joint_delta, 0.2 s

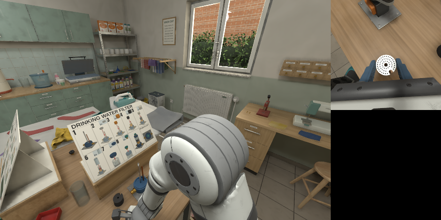R joints -58 23 138 83 29 38, 179 394 52, -28 45 -85, 85 53 -1, 48. Torso joints 457. Base. Camera 12 176 720, 86 25 -44, 28 -96 0

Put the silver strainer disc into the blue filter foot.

R504477496450506553490 B500500500
